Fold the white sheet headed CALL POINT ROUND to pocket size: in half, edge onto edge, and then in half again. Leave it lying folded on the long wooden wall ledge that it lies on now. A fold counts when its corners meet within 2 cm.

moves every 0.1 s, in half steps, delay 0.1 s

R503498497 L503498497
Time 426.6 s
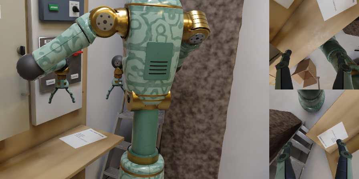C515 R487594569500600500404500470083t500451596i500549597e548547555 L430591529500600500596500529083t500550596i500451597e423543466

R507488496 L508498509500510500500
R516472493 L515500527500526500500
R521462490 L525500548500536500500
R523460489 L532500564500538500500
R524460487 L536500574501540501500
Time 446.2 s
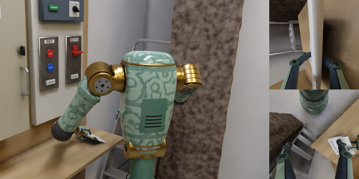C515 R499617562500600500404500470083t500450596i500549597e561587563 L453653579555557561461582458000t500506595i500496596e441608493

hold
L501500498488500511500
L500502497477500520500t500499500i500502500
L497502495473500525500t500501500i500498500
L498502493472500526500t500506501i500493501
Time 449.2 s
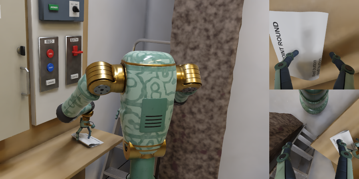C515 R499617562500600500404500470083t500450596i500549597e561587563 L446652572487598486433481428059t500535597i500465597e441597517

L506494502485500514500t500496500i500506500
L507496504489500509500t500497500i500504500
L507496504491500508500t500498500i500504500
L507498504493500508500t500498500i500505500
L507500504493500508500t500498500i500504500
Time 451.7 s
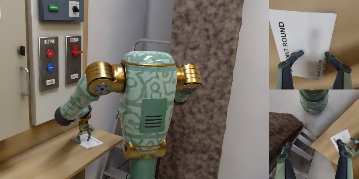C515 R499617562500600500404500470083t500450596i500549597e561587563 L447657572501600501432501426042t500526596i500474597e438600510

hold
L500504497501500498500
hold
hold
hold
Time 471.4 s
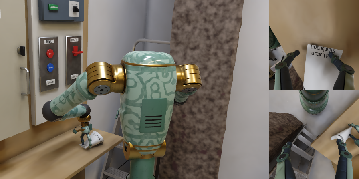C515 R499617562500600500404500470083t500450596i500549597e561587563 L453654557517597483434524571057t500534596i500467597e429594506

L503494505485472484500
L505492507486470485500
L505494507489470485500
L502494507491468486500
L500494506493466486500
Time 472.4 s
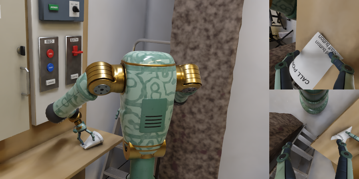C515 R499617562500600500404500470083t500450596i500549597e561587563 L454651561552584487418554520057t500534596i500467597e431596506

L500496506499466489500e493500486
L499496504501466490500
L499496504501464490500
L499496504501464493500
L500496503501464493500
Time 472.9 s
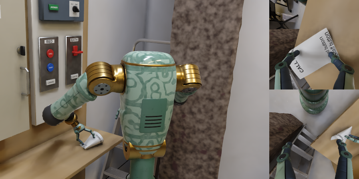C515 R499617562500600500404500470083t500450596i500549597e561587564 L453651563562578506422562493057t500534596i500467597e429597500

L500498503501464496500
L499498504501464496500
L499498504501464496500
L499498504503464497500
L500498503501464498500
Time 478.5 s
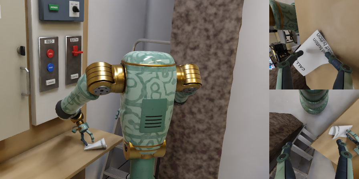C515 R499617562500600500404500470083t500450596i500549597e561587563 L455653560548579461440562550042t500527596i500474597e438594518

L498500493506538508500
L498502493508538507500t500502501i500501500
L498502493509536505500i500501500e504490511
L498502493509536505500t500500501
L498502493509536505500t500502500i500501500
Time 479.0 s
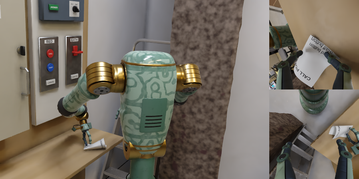C515 R499617562500600500404500470083t500450596i500549597e561587563 L454653559528584453458554573041t500525596i500473597e439592520

L497502495509536505500
L497502495507526504500t500504500
L500500494506514502500
L501500496t500505501
L503500497500502500500
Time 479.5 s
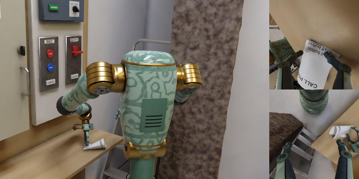C515 R499617562500600500404500470083t500450596i500549597e561587563 L453654558516587454472549583041t500525596i500474597e438592519

Lt500505501
hold
L501502496503500500500t500501500i500501500
L501504496513506503500t500497499i500506499
L501506493525512508500t500499500i500501500
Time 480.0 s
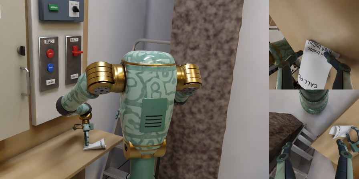C515 R499617562500600500404500470083t500450596i500549597e561587563 L453654558514589457474545585037t500523596i500475597e437592518

L501506490532514509500t500502500i500501500
L501504490535510509500t500503501
L502506491535506509500t500504501
L502506494536502507500
L502506494533500508500
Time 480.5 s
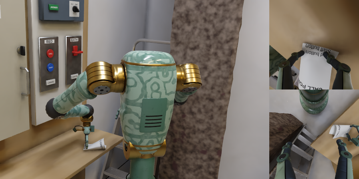C515 R499617562500600500404500470083t500450596i500549597e561587563 L453656557503599486479515597037t500523596i500476597e429592507

L501506496529498507500
L501506496523498504500
L501504498516500503500t500503501
L501502498509500502500
L501504498504500501500t500502500i500500501
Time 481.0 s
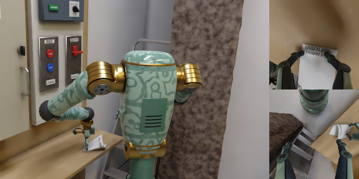C515 R499617562500600500404500470083t500450596i500549597e561587563 L453656556499600504478496598040t500526597i500476596e426592502

Li500500501
Lt500497499i500505500
Lt500496499
Lt500496499
Lt500496500i500506501
Lt500498500i500504501
L500502500496498499500
L500500503484498497500
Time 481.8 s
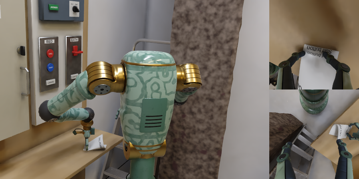C515 R499617562500600500404500470083t500450596i500549597e561587563 L453657556499600504479496598033t500522596i500478595e426592502

L499498504473498495500i500502501
L502496504467496492500
L503494503467492492500i500502500
L503494503468488491500t500502501i500499500
L503494503469484489500t500503501i500496500
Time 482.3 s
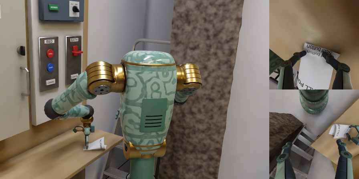C515 R499617562500600500404500470083t500450596i500549597e561587563 L453656557505598480475521594031t500521596i500480596e431592511

L504494501471482491500t500504501i500495500
L504496501475478492500t500505500
L504498501482472493500
L507498501487468494500t500505501
L507498501488466492500t500506501
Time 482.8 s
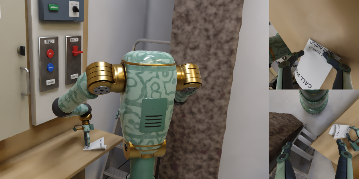C515 R499617562500600500404500470083t500450596i500549597e561587563 L454654558519591463459542581037t500523595i500475596e435593516

L506498502488466492500t500506501i500499500
L506498502488466492500t500506501
L504498501491470492500t500507501
L504498498494480495500t500507501
L504500498497488497500t500507501
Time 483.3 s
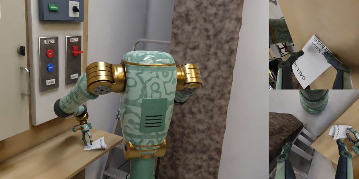C515 R499617562500600500404500470083t500450596i500549597e561587563 L455654559535586463442551564039t500524596i500475596e436594516

Lt500507501
Lt500507501
Lt500508501
hold
L503502497500494500500t500511500i500497500
L505500497500484500500t500512500
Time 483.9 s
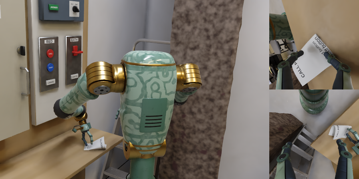C515 R499617562500600500404500470083t500450596i500549597e561587563 L455653559536586464440551561040t500525596i500474596e436594515

L510500498502474501500t500515499i500495500
L510500498502470501500t500516499
L510500498502470501500t500518498i500495500
L511500499502470501500e488500484
L510500501502468504500t500518498i500496500
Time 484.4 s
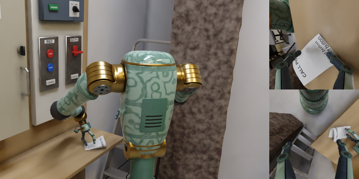C515 R499617562500600500404500470083t500450596i500549597e561587563 L457653559542587474426549546053t500532596i500468597e433595510

L510502501502468507500t500517498i500497500
L510502501504472511500
L510504498507486517500
L507504495510498522500
L507504492509506523500t500507498
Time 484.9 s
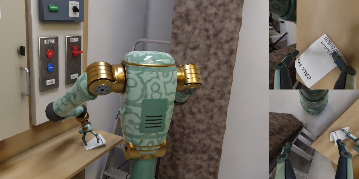C515 R499617562500600500404500470083t500450596i500549597e561587563 L459653560535593487413537533068t500544595i500465597e430595506

L508504494507512522500t500501500
L508502494507512519500t500496501
L507502495507510514500t500490502
L504500495503506508500t500490502
L503500497502504504500t500492501
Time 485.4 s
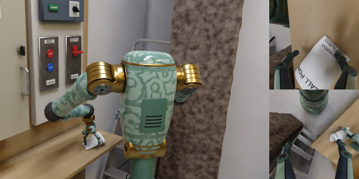C515 R499617562500600500404500470083t500450596i500549597e561587563 L460654559518598492412520543066t500542596i500465597e430595506

hold
hold
hold
hold
L502494501496492489500
L500490506491482479500
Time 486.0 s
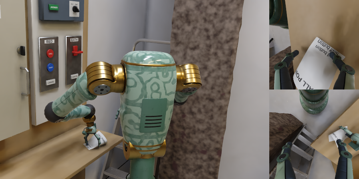C515 R499617562500600500404500470083t500450596i500549597e561587563 L460654559518598491412520543060t500536596i500465597e430595506

L499490507490478472500
L498492506490478472500
L498492506493476478500
L500492506496472480500
L500494506497470482500
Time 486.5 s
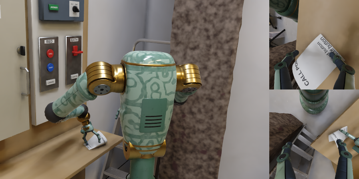C515 R499617562500600500404500470083t500450596i500549597e561587563 L460652561541591490412542522060t500536596i500465597e430595505

L498496506498468485500
L498496506498468487500
L500496506499466492500
L500498506501466496500
L500498506501468498500
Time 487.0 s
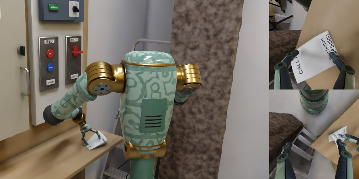C515 R499617562500600500404500470083t500450596i500549597e561587563 L460651563553585504415553495060t500536596i500465597e430597501

L503500503499478510500
L507502501497490519500
L508504499496502523500
L511504499496510526500
L511504496496514526500
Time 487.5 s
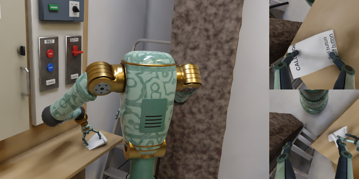C515 R499617562500600500404500470083t500450596i500549597e561587563 L460652564541591507410541484060t500536596i500465597e430597502

L511504496496516526500
L510504498499514523500
L510504498499512520500
L507502495499508513500
L503500497500504506500
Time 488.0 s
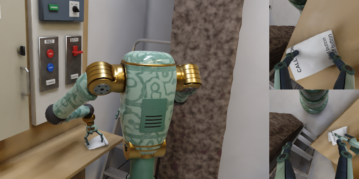C515 R499617562500600500404500470083t500450596i500549597e561587563 L463654564522598501402522495060t500536596i500465597e432596506

hold
hold
hold
L504502498499504513500
L507506495499508523500
L508508497499510526500
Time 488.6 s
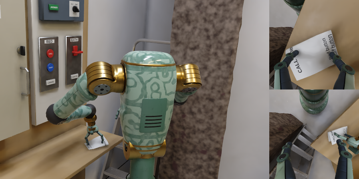C515 R499617562500600500404500470083t500450596i500549597e561587563 L463655564515599501401515498060t500536596i500465597e433597507

L507508495500508524500
L505508497501504520500
L504506498501502514500
L501502498501502508500
hold
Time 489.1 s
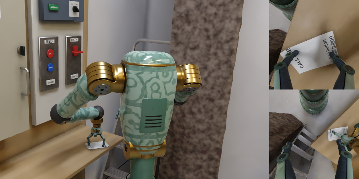C515 R499617562500600500404500470083t500450596i500549597e561587563 L464656563497600501400497503061t500536596i500464596e435597509

L501504498
Li500501501
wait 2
L500488497500500497500i500501502
L501472496498500493500
L506458487500500494500i500501501
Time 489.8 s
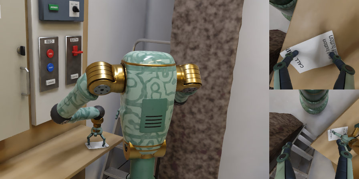C515 R499617562500600500404500470083t500450596i500549597e561587563 L463655563499600500400499504061t500536596i500464597e434597509

L513454476t500499500i500501500
L526460461t500496501i500505500
L537470455500496500500t500500501i500498499
L525484469500474500500t500501500i500499499
L511494488500452500500i500498499
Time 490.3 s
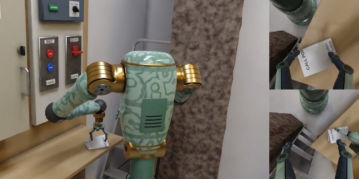C515 R499617562500600500404500470083t500450596i500549597e561587563 L469645556500600501400500500058t500534597i500466597e431596505

L503498497500442500500
L501498498500444500500t500494500i500506500
L501498498500462500500t500497500i500503500
L501500498500480500500t500496500i500506500
L501500498t500492500i500505500
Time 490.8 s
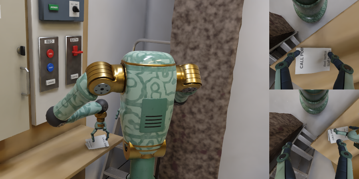C515 R499617562500600500404500470083t500450596i500549597e561587563 L469645555500600500409500459053t500532597i500469597e433598503

Li500505500
Lt500498500i500505500
L501498498t500499500i500504500
L498502499t500496499i500506499
L476524500500498500500t500500499i500501500
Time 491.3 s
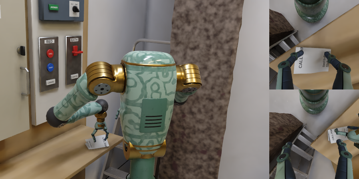C515 R499617562500600500404500470083t500450596i500549597e561587563 L469645555500600500410500457039t500525597i500476597e433598503

L457546500t500499500
L465546501
L486536501
L500526500
L503518500
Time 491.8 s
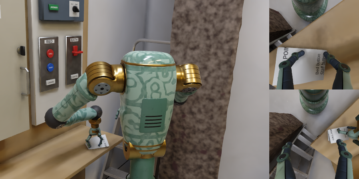C515 R499617562500600500404500470083t500450596i500549597e561587563 L463655556500600500410500456037t500524596i500476597e433600501

L501510498
L501502498
L501490496
L507476495i500500501
L523472504
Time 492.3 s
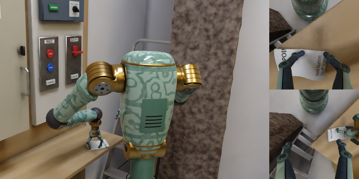C515 R499617562500600500404500470083t500450596i500549597e561587563 L463655555500600500410500456037t500524596i500476596e432599501

L537480516
L528502514
L510520506
L502524501
L500520500
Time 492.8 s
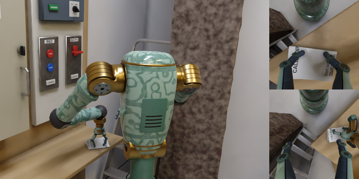C515 R499617562500600500404500470083t500450596i500549597e561587563 L468655558500600500410500456036t500523597i500476597e436601505

hold
hold
L501490496
L505476494
L523474504t500501500
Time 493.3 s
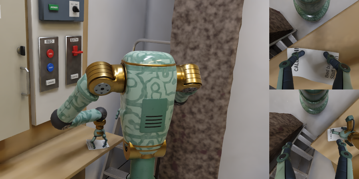C515 R499617562500600500404500470083t500450596i500549597e561587563 L468655558500600500410500456036t500524596i500477597e436601505

L537482516
L528502514
L510518506
L500524500
L498520499
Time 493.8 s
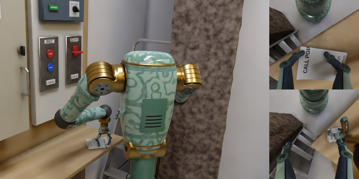C515 R499617562500600500404500470083t500450596i500549597e561587563 L473655561500600500410500456037t500524596i500476597e440602508

L501510498
L501504498t500499500
L501490496
L501472490t500505500i500492500
L491450471t500518500i500480500
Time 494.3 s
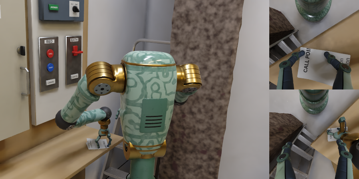C515 R499617562500600500404500470083t500450596i500549597e561587563 L473655560500600500410500456037t500524596i500476597e439602507

L480440453t500523501i500475500e454474471
L483456461t500516500
L493478483t500509499i500491499
hold
hold
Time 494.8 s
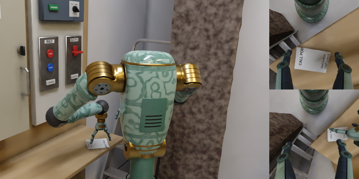C515 R499617562500600500404500470083t500450596i500549597e561587563 L470645553500600500410500456083t500549597i500451597e432598503

hold
L501498498
Lt500496500i500506500
L500502500t500488500i500512500
L500506503500502500500t500488500
L499510504500504500500t500490499i500510499
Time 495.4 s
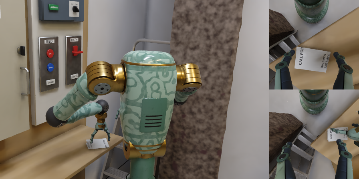C515 R499617562500600500404500470083t500450596i500549597e561587563 L470646554500600500410500457068t500539597i500461597e433598503

L498510506500504500500t500493499i500510499
L498510506500504500500t500495500i500511500
L498510506500504500500t500495500i500512500
L498512506500504500500t500495500i500512500
L499512504500504500500t500494500i500510500
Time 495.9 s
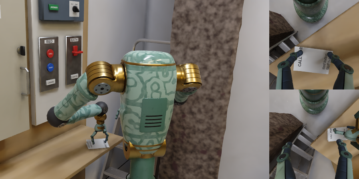C515 R499617562500600500404500470083t500450596i500549597e561587563 L469649556500600500408500460043t500530596i500477597e433599504

L497510503502504501500t500493500i500505500
L497508503502504501500t500492500i500504500
L499508504500504500500t500498500i500504499
L499508504t500494499i500512497
L497506503500502500500t500498500i500502500
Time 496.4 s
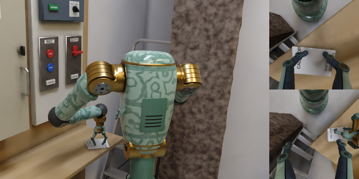C515 R499617562500600500404500470083t500450596i500549597e561587563 L468652557500600500407500463025t500522596i500486596e434599505

L499504502500502500500t500492499i500507498
L502504501500502500500t500497500i500495501
L502504501i500495501
Lt500501501
L500500500500502500500
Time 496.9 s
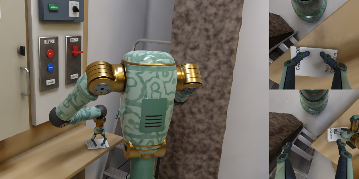C515 R499617562500600500404500470083t500450596i500549597e561587563 L468653558500600500407500464021t500517596i500485596e435599505

hold
hold
hold
L500506497
L500514497500502500500
L503516497
